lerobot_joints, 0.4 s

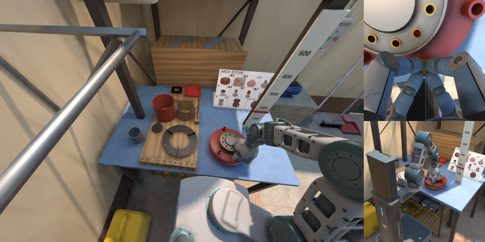R joints 111 -119 19 124 0 37 151, 320 -112 111, 1 0 -100, -81 -59 -1, 12, tips 0 -16 157, 15 0 157, 0 16 157, -16 0 157. Torso joints 589. Base. Head 7 53. Camera 14 172 793, 60 7 -79, 12 -99 0
{"j1.pos": 111.2, "j2.pos": -118.7, "j3.pos": 18.6, "j4.pos": 123.6, "j5.pos": -0.1, "j6.pos": 37.4, "j7.pos": 151.3, "grip.pos": 8, "thumb_x.pos": 0.0, "thumb_y.pos": -15.6, "thumb_z.pos": 156.9, "index_x.pos": 15.0, "index_y.pos": 0.0, "index_z.pos": 156.8, "middle_x.pos": 0.0, "middle_y.pos": 15.6, "middle_z.pos": 157.3, "ring_x.pos": -16.0, "ring_y.pos": 0.0, "ring_z.pos": 157.4, "t1.pos": 588.6, "forward.pos": 0.0, "left.pos": 0.0, "turn_left.pos": 0.0, "pan.pos": 6.9, "tilt.pos": 52.6}

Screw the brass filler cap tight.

{"j1.pos": 106.8, "j2.pos": -115.3, "j3.pos": 15.8, "j4.pos": 126.4, "j5.pos": -0.3, "j6.pos": 37.5, "j7.pos": 124.2, "grip.pos": 8, "thumb_x.pos": 0.0, "thumb_y.pos": -15.7, "thumb_z.pos": 156.9, "index_x.pos": 15.7, "index_y.pos": 0.0, "index_z.pos": 157.6, "middle_x.pos": 0.0, "middle_y.pos": 15.8, "middle_z.pos": 158.0, "ring_x.pos": -16.1, "ring_y.pos": 0.0, "ring_z.pos": 158.0, "t1.pos": 588.6, "forward.pos": 0.0, "left.pos": 0.0, "turn_left.pos": 0.0, "pan.pos": 7.0, "tilt.pos": 52.6}
